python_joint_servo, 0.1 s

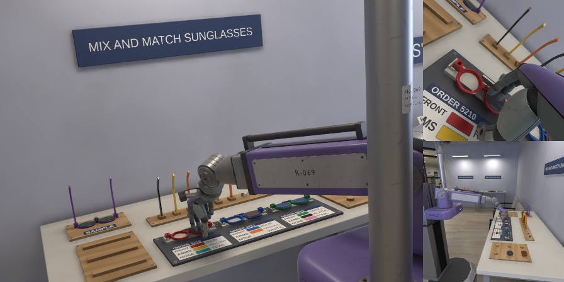R joints -22 80 22 -19 -45 30, 625 197 28, 3 -1 -100, 100 2 3, 46, tips 15 17 122, 24 78 123, 6 77 122, -8 31 78, -18 32 70. Torso joints 699. Base. Camera -443 560 534, 91 -36 -22, -39 -92 -10
arm.servo_j([-0.376, 1.395, 0.022, -0.326, -0.779, 0.516])
arm.gripper.move(0.046)
arm.move_thumb(0.015, 0.017, 0.122)
arm.move_index(0.024, 0.078, 0.123)
arm.move_middle(0.006, 0.077, 0.122)
arm.move_ring(-0.008, 0.031, 0.078)
arm.move_little(-0.018, 0.032, 0.070)
torso.move(0.699)
base.move(0.000, 0.000, 0.000)

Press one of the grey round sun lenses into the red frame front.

arm.servo_j([-0.371, 1.387, 0.027, -0.305, -0.799, 0.500])
arm.gripper.move(0.048)
arm.move_thumb(0.015, 0.016, 0.122)
arm.move_index(0.023, 0.079, 0.123)
arm.move_middle(0.006, 0.081, 0.124)
arm.move_little(-0.018, 0.032, 0.071)
torso.move(0.698)
